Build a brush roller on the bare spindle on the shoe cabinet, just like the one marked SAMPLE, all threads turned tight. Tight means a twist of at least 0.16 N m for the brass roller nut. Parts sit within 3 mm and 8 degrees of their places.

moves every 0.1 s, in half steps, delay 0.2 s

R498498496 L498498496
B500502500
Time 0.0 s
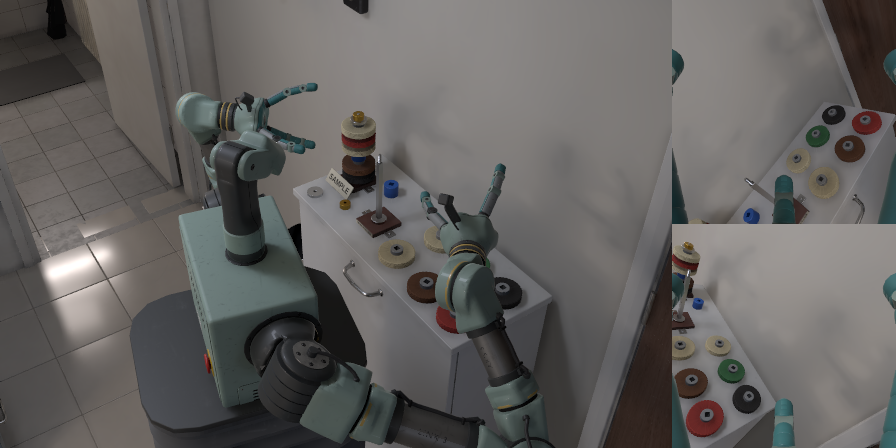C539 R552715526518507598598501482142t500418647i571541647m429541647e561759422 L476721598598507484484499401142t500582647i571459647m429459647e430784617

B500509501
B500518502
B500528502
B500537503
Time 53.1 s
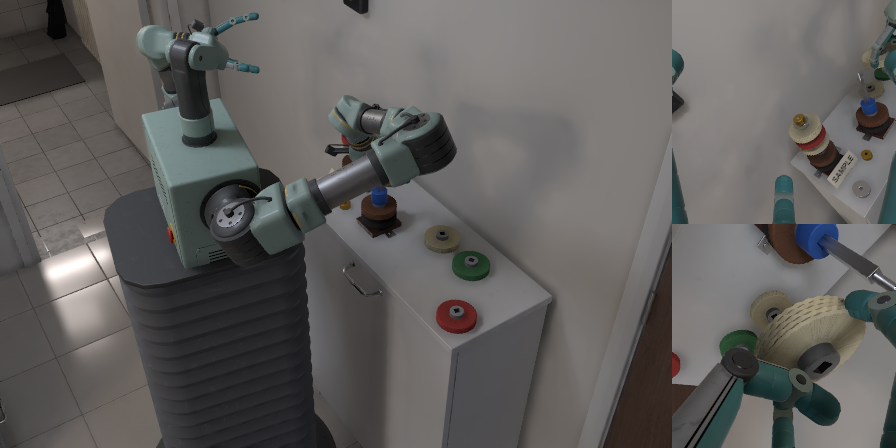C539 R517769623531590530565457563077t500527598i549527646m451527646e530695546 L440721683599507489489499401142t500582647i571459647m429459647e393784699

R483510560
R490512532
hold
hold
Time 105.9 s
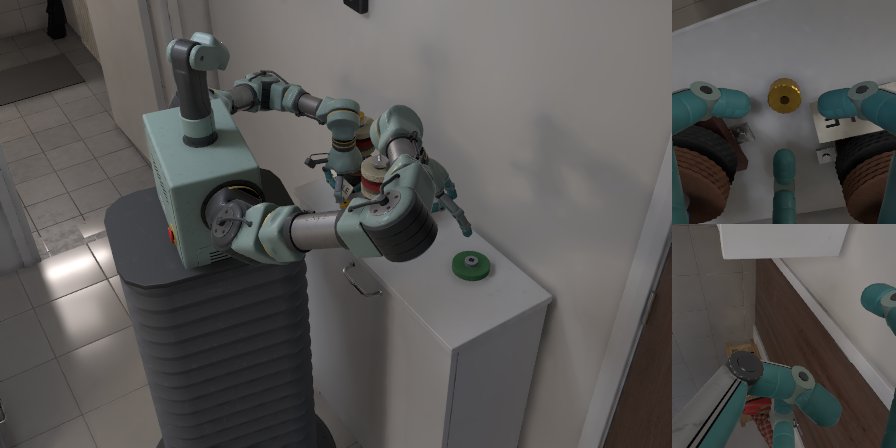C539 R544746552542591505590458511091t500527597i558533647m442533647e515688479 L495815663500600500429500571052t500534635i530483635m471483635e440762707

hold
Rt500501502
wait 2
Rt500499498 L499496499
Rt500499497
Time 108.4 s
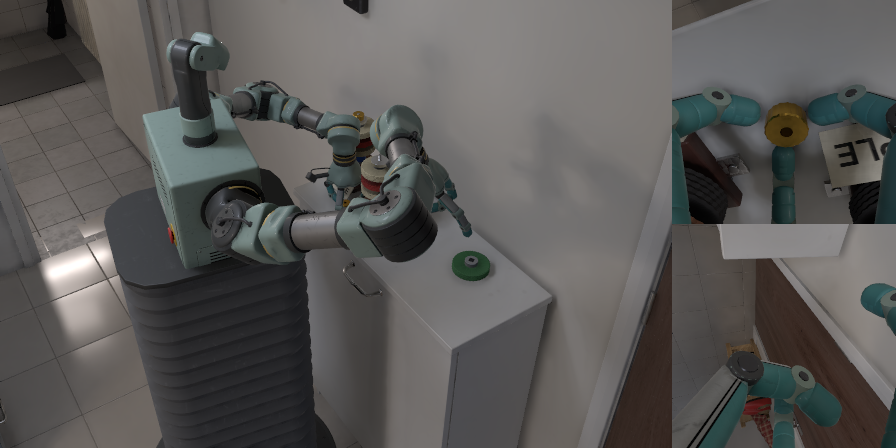C539 R544746552542591505590458511091t500527597i558533647m442533647e515688479 L495825663500600500429500571037t500527632i523487633m477486633e438768704

Lt500497500i496502500m505503500
Rt500500502 Lt500497500i496502500m505503500
Rt500501502 Lt500502500i496502500m500500499
Rt500501502 Lt500500499i498501499m503501498
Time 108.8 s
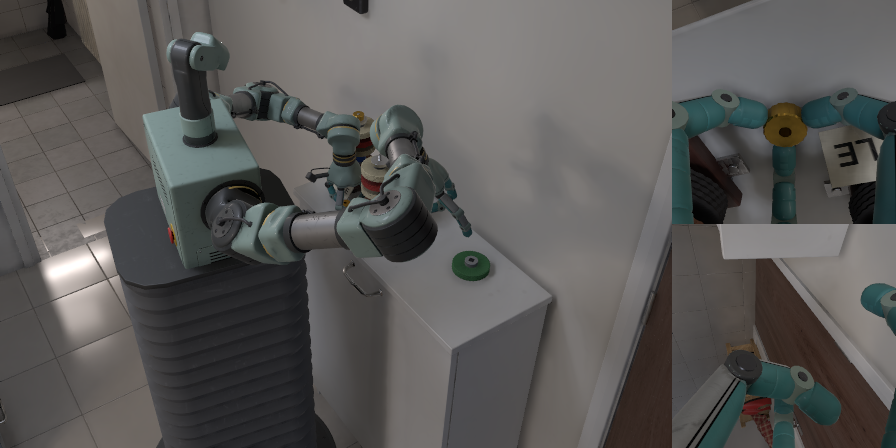C539 R544746552542591505590458511091t500527598i558533647m442533647e515688479 L495825663500600500429500571027t500522633i518490633m481489633e438768705

Lt500497497i495503496m506504495
Rt500499498 Lt500494497i494503495m508505495
Rt500499497
Lm507504497
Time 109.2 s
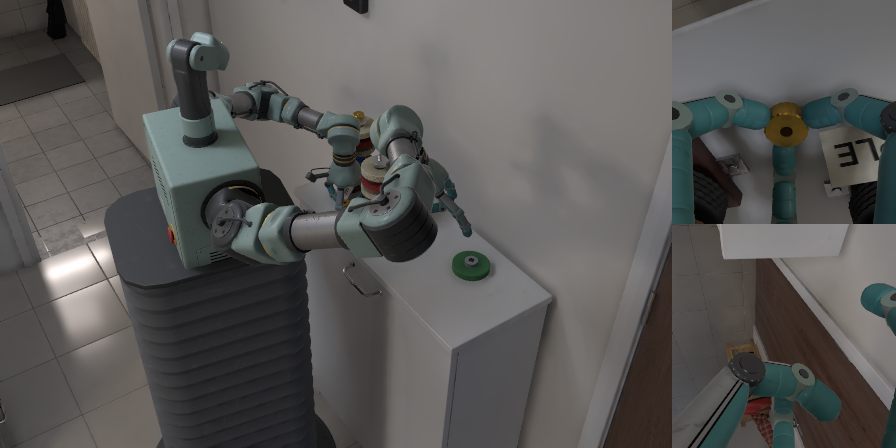C539 R544746552542591505590458511092t500528601i558533647m442533647e515688479 L495825663500600500429500571025t500522632i517491632m482490632e438768705

Lt500496498
hold
Lm507504496
Rt500500501
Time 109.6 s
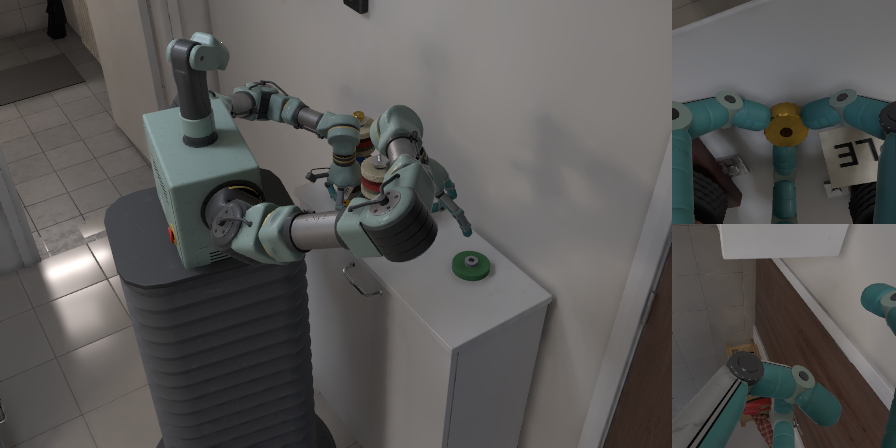C539 R544746552542591505590458511091t500527598i558533647m442533647e515688479 L495826663500600500429500571024t500522632i517491632m482490633e438768704

hold
Rt500500501
Rt500500501 L499492499
Rt500501502 L497484500
L497460500500498500500
L494436500500496500500
Rt500499498 L494404500500492500500
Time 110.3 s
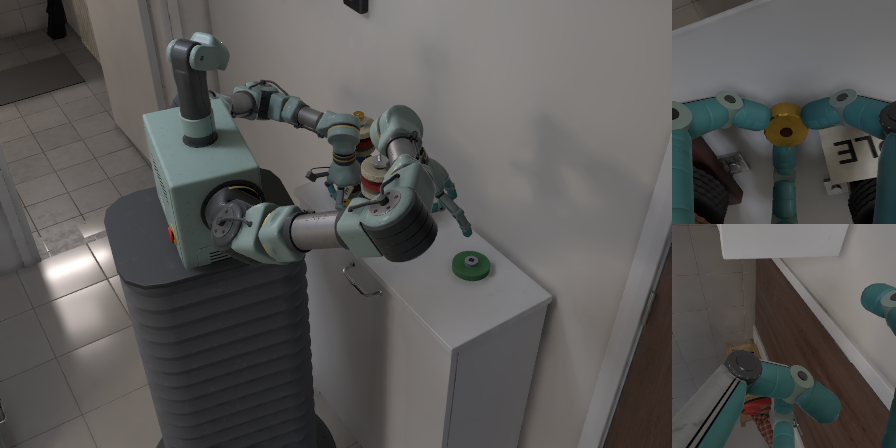C539 R544746552542591505590458511092t500527599i558533647m442533647e515688479 L495825663500600500429500571024t500522632i517491632m482490633e438768705

Rt500499497 L493384499500492500500t500495498i494504497m508505495
L496370496500490500500t500494497i493504496
L498366493500490500500i492505496m510506494
L505364488500488500500i492505495m509506494
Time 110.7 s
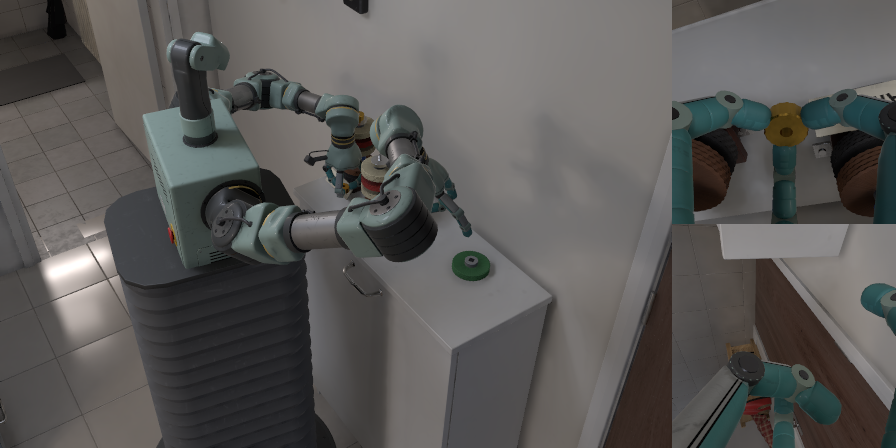C539 R544746552542591505590458511091t500527598i558533647m442533647e515688479 L494809663500600500426500568024t500522632i517491632m483490632e440761707

L512366484500488500500
Rt500500501 L523370475500488500500
L535376467499488501500e568408478
Rt500500501 L553390453499488501500e582414463
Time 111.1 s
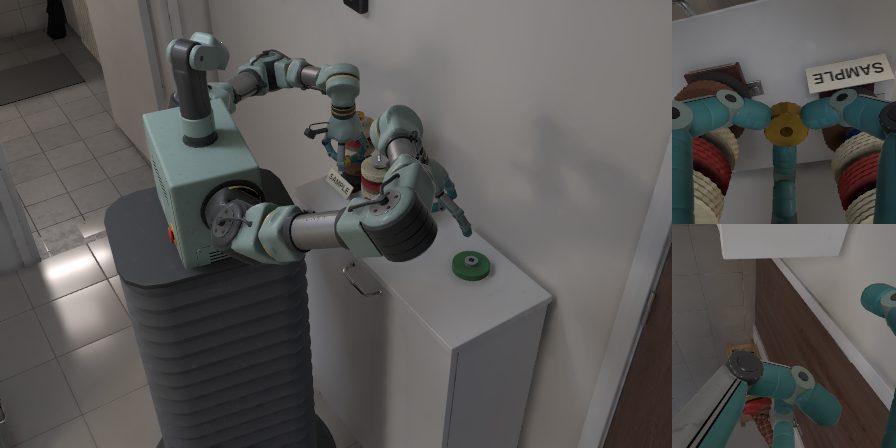C539 R544746552542591505590458511091t500527597i558533647m442533647e515688479 L496787661501600500422500563024t500522632i517492632m483491632e446749708

Rt500500501 L568406443500486500500e590422452
Rt500501502 L577430435500482500500
L580454435500478500500
L567482444500478500500
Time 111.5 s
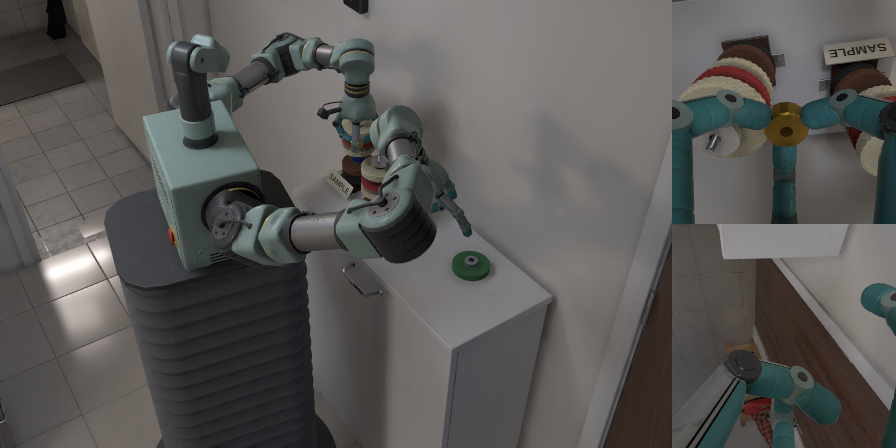C539 R544746552542591505590458511092t500527599i558533647m442533647e514689479 L503771655500600500418500558024t500522632i517492632m483491632e458735704

Rt500499498 L549498458500480500500
Rt500499497 L527504476
hold
L500500500500498497500
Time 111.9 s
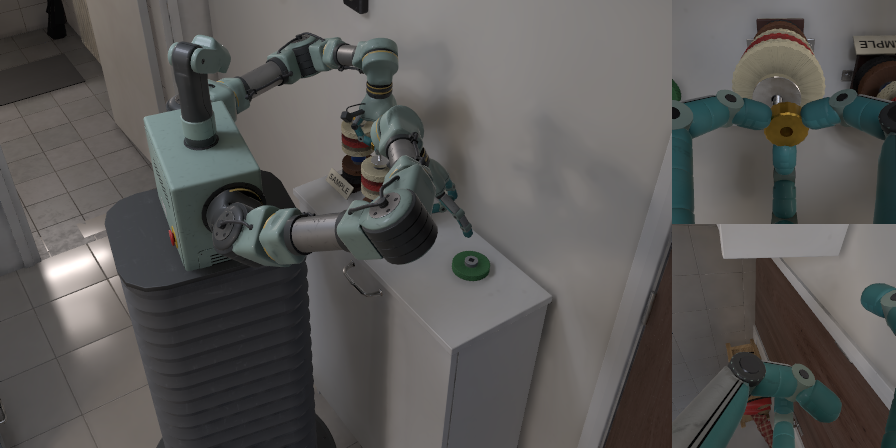C539 R544746552542591505590458511092t500528599i558533647m442533647e514689479 L516767645499600500411499546024t500522632i517492632m483491632e470730694

hold
hold
Rt500500501
hold
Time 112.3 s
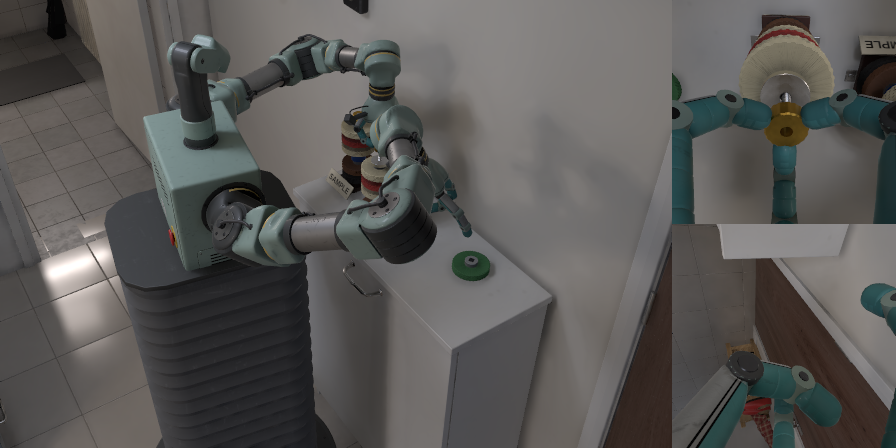C539 R544746552542591505590458511091t500527597i558533647m442533647e514689479 L517767644500600500411500545024t500522632i517492632m483491632e472731693

hold
Rt500500502 L496502499
L496506499
Rt500501502 L496510499
L497512500
Rt500500498 L497510500t500493496i491504495m508507494
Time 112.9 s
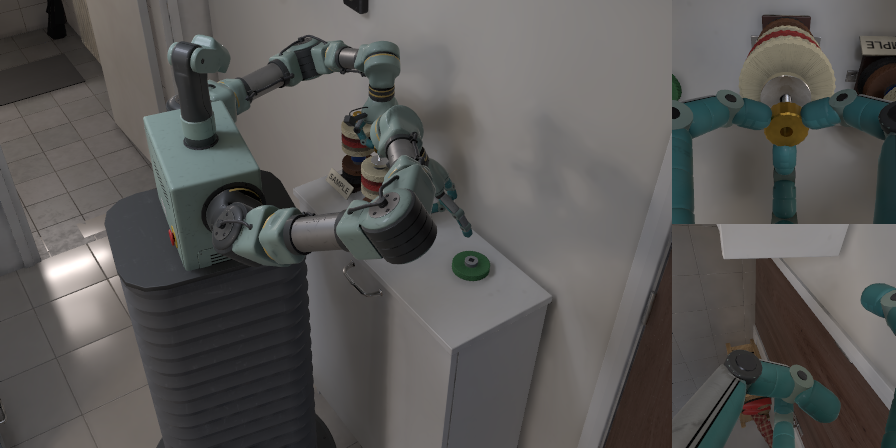C539 R544746552542591505590458511091t500527600i558533647m442533647e514689479 L517768644500600500411500545024t500522632i517492632m483491632e472731693

Rt500499497 L497508500
L497506500
L497506500
L497506500
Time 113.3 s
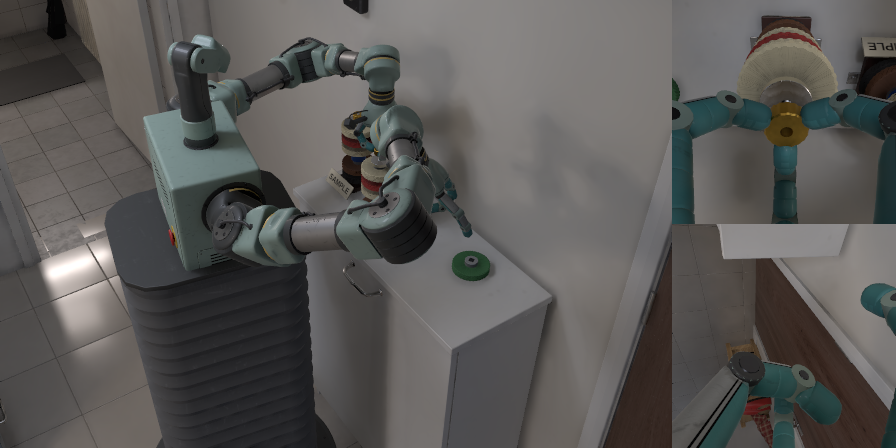C539 R544746552542591505590458511092t500527598i558533647m442533647e514689479 L517770644500600500411500545024t500521632i516491632m483491632e471733693

L497508500
L497508500
Rt500500501 L497508500
L497506500
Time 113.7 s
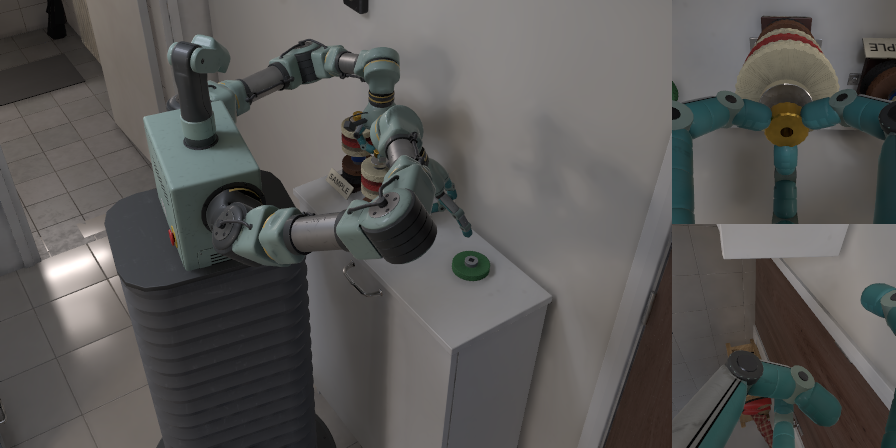C539 R544746552542591505590458511091t500527597i558533647m442533647e514689479 L517772644500600500411500545024t500521632i516491632m482491632e471734693

Rt500501502 L497506500
hold
Rt500501502
Rt500500501
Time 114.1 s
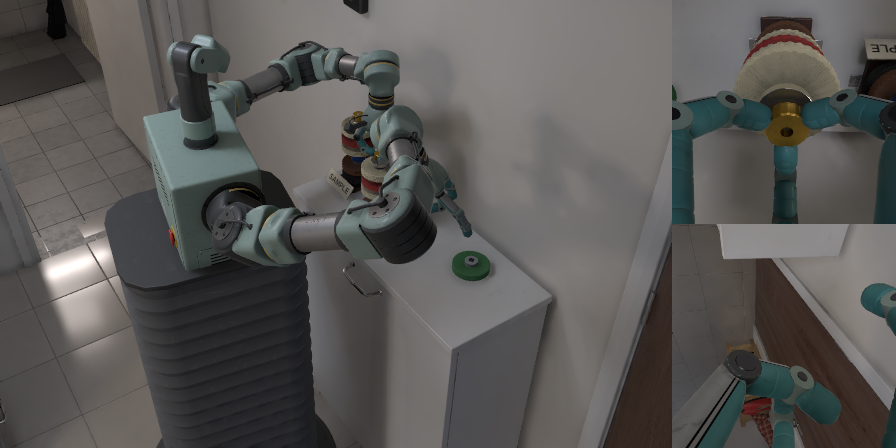C539 R544746552542591505590458511092t500527599i558533647m442533647e514689479 L517773644500600500411500545024t500522632i516491632m482491632e471736693

Rt500499498
hold
R497498500
L499498499500504500500
L499498499500508500500
L499498499500520500500
L499498499500534500500i493505496m509505495
